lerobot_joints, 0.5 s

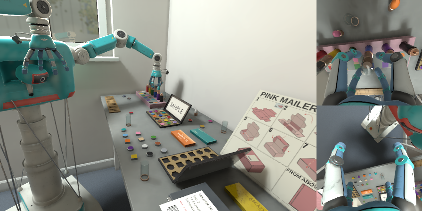R joints 111 26 -63 105 112 -96 16, 288 26 307, 0 0 -100, 0 100 0, 126, tips 0 -73 123, 72 0 123, 0 72 123, -72 0 123. L joints 2 115 -44 71 -49 63 -29, 238 761 124, -4 1 -100, 99 17 -3, 46, tips 0 29 122, 32 0 123, 0 -31 123, -28 0 122. Torso joints 387. Base. Camera 1032 -212 402, -58 74 -33, 78 63 4
{"right_j1.pos": 111.2, "right_j2.pos": 25.5, "right_j3.pos": -62.9, "right_j4.pos": 105.0, "right_j5.pos": 112.5, "right_j6.pos": -95.5, "right_j7.pos": 16.2, "right_grip.pos": 100, "right_thumb_x.pos": 0.0, "right_thumb_y.pos": -72.6, "right_thumb_z.pos": 123.2, "right_index_x.pos": 72.4, "right_index_y.pos": 0.0, "right_index_z.pos": 123.3, "right_middle_x.pos": 0.0, "right_middle_y.pos": 72.4, "right_middle_z.pos": 123.3, "right_ring_x.pos": -72.4, "right_ring_y.pos": 0.0, "right_ring_z.pos": 123.3, "left_j1.pos": 2.4, "left_j2.pos": 114.6, "left_j3.pos": -44.4, "left_j4.pos": 70.9, "left_j5.pos": -48.9, "left_j6.pos": 63.4, "left_j7.pos": -29.2, "left_grip.pos": 37, "left_thumb_x.pos": 0.0, "left_thumb_y.pos": 29.1, "left_thumb_z.pos": 122.4, "left_index_x.pos": 32.3, "left_index_y.pos": 0.0, "left_index_z.pos": 122.7, "left_middle_x.pos": 0.0, "left_middle_y.pos": -30.7, "left_middle_z.pos": 123.0, "left_ring_x.pos": -28.0, "left_ring_y.pos": 0.0, "left_ring_z.pos": 122.3, "t1.pos": 387.0, "forward.pos": 0.0, "left.pos": 0.0, "turn_left.pos": 0.0}

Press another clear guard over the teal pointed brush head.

{"right_j1.pos": 111.2, "right_j2.pos": 25.5, "right_j3.pos": -62.9, "right_j4.pos": 105.0, "right_j5.pos": 112.5, "right_j6.pos": -95.5, "right_j7.pos": 16.2, "right_grip.pos": 100, "right_thumb_x.pos": 0.0, "right_thumb_y.pos": -72.5, "right_thumb_z.pos": 123.2, "right_index_x.pos": 72.3, "right_index_y.pos": 0.0, "right_index_z.pos": 123.3, "right_middle_x.pos": 0.0, "right_middle_y.pos": 72.3, "right_middle_z.pos": 123.3, "right_ring_x.pos": -72.3, "right_ring_y.pos": 0.0, "right_ring_z.pos": 123.3, "left_j1.pos": 2.9, "left_j2.pos": 118.1, "left_j3.pos": -45.0, "left_j4.pos": 71.1, "left_j5.pos": -46.0, "left_j6.pos": 65.3, "left_j7.pos": -30.6, "left_grip.pos": 41, "left_thumb_x.pos": 0.0, "left_thumb_y.pos": 32.9, "left_thumb_z.pos": 122.9, "left_index_x.pos": 32.3, "left_index_y.pos": 0.0, "left_index_z.pos": 123.7, "left_middle_x.pos": 0.0, "left_middle_y.pos": -32.7, "left_middle_z.pos": 123.0, "left_ring_x.pos": -32.3, "left_ring_y.pos": 0.0, "left_ring_z.pos": 123.1, "t1.pos": 387.0, "forward.pos": 0.1, "left.pos": 0.0, "turn_left.pos": 0.0}
